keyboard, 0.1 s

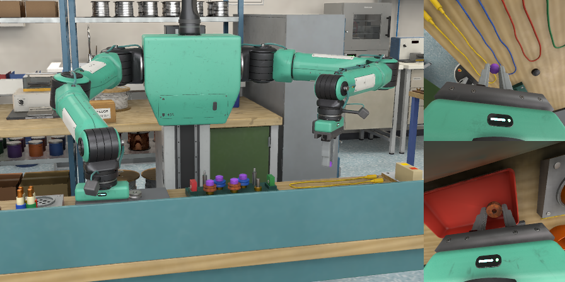R -234 480 1131, 0 100 0, -99 0 -15, 35. L 326 411 1508, 0 100 -1, -52 -1 -86, 21. Base. Camera 500, 0 23 97, 100 0 0

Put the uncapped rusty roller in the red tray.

R> z10 L> x21
